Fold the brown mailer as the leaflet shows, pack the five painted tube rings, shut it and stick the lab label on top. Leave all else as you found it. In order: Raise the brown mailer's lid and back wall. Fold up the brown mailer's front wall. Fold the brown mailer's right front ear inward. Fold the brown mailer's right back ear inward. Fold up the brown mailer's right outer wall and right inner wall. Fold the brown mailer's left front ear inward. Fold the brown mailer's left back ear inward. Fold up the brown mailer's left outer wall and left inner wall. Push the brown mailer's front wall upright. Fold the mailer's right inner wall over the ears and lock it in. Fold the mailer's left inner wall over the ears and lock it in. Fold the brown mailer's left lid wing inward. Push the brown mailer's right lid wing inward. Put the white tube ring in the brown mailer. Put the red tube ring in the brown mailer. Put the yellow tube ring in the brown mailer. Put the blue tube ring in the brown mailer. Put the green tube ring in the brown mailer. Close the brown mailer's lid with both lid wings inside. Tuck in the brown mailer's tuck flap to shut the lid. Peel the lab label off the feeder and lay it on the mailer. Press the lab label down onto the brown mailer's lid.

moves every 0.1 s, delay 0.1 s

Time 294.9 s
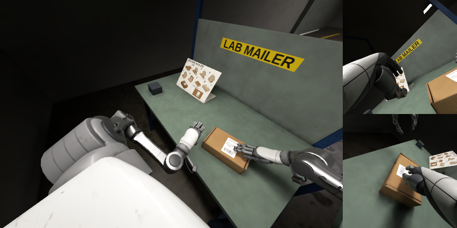C546 R607648311504600497435505576038t530604601i529655605m505662614r481656606e639573210 L536628345547560565465580451045t514480634i525419635m506419635r489418631e432610348

R511483456499510500500e507482456
R511486453499511500500t500501500
R511489452499511500500
R511489454500510500500
R511489455499510500500
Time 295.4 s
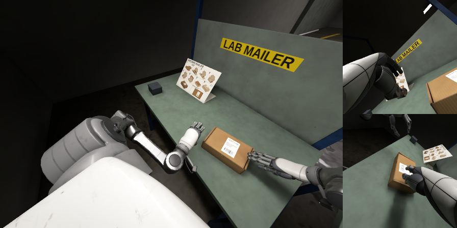C546 R613640289504600495449506586039t530605601i529655605m505666611r481656605e640565184 L536628345547560565465580451045t514480634i525419635m506419635r489418631e431610348

R510489455499510500500
R510489455499510500500
R510489455499511500500
R510489456499511500500
R509489457499510501500
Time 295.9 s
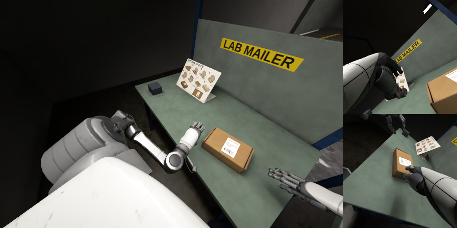C546 R619635265503600494467506594039t531605601i529655605m505665611r481656605e634552160 L536628345547560565465580451045t514480634i525419635m506419635r489418631e432610348

R508490463499509500500
R506492470499507500500
R503495483499504500500
R500498494
hold
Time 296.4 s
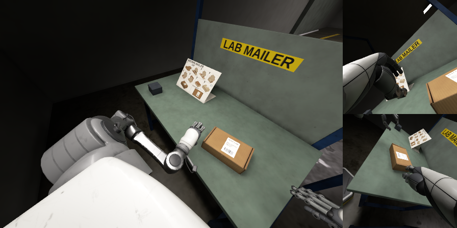C546 R622631251502600493478507597039t531605601i529655605m505665611r481656605e629542150 L537628346547560565465580451045t514480634i525419635m506419635r489418631e432610349

R499500500500500500500
hold
hold
hold
hold
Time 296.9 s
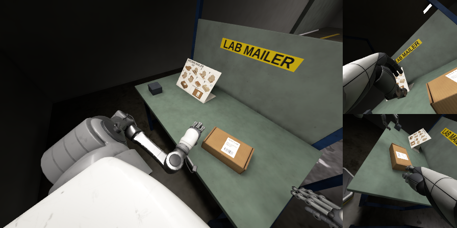C546 R622631251502600493478507597039t531605601i529655605m505665611r481656605e629542150 L536628345547560565465580451045t514480634i525419635m506419635r489418631e432610349

hold
hold
hold
hold
hold
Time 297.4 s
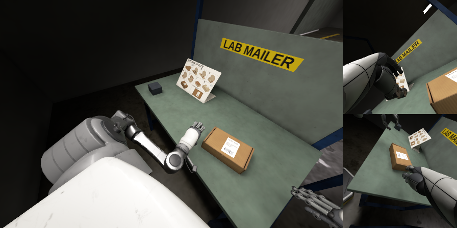C546 R622631251502600493478507597039t531605601i529655605m505665611r481656605e629542150 L536628345547560565465580451045t514480634i525419635m506419635r489418631e432610349

hold
hold
hold
hold
hold
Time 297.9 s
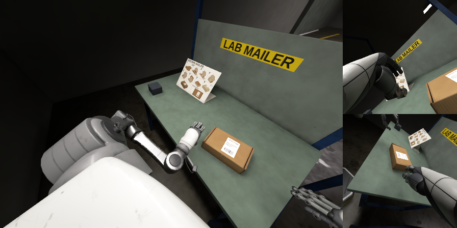C546 R622631251502600493478507597039t531605601i529655605m505665611r481656605e629542150 L536628345547560565465580451045t514480634i525419635m506419635r489418631e432610349

done
